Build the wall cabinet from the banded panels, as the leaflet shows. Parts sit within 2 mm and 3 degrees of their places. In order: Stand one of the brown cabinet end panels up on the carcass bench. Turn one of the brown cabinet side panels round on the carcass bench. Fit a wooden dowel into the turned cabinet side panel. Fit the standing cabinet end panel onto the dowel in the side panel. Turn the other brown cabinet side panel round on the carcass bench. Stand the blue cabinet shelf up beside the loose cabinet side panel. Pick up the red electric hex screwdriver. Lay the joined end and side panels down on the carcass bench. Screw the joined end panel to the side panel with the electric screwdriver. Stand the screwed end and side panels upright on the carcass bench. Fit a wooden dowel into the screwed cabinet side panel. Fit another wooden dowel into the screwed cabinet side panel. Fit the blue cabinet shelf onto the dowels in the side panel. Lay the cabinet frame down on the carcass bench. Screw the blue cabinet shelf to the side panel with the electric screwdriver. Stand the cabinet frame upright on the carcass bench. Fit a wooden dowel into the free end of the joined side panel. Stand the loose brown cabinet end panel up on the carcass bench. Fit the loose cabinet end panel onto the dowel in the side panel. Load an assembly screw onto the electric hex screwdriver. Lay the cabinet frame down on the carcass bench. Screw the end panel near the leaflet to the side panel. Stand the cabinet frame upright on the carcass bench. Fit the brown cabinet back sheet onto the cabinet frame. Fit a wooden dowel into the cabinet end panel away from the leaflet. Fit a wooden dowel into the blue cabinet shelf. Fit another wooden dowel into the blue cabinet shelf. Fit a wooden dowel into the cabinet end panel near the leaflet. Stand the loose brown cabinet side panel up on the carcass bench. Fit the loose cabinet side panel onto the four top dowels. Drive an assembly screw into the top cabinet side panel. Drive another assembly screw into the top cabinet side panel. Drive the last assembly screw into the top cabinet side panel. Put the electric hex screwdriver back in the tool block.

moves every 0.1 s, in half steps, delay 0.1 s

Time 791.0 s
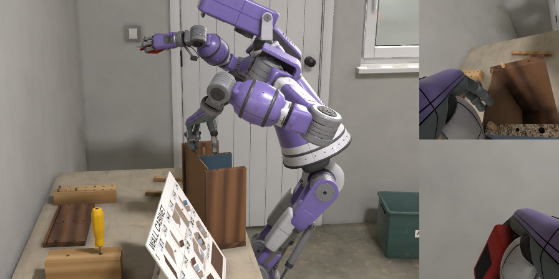C517 R439586840443534575418483445033t496521621i521565624m504574626r484567622e533612859 L495632653507600501571495430069t515495625i524411626m506411626r490460566e575608626

hold
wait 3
L500492500
L500476500
L496474506
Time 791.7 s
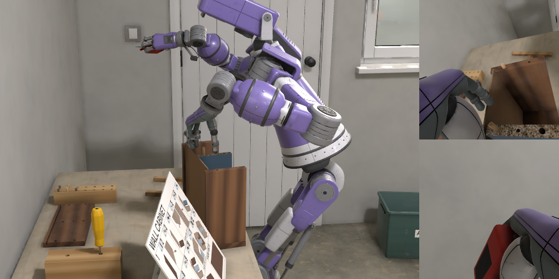C517 R439586840443534575418484445033t496521621i521565624m504574626r484567622e533612859 L495631653507600501571496430071t515496625i524411626m506410625r490460566e575608626

L487484513
L483496517e479498491
L483500517e483500491
L483500517e483496491
